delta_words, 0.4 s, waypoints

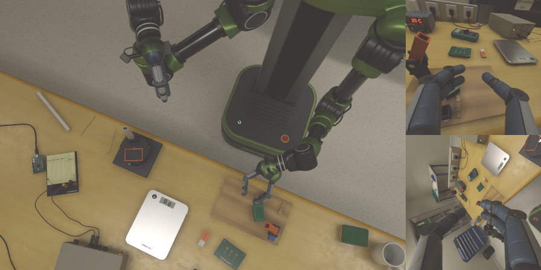R -109 874 376, 19 65 -74, -15 76 63, 25, tips 0 -22 145, 12 21 147, -12 21 147. L 169 1267 148, -54 41 -73, -81 -3 59, 30, tips 0 24 145, 12 -23 147, -12 -23 147. Base. Camera 2130, 0 96 28, 100 0 0

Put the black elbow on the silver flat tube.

R right 0 open 1t500500500i500500500m500500500 L right 105 down 44 near 73 tipaway 3 ccw 13 tipright 3 close 1t500500500i500500500m500500500 B500500500
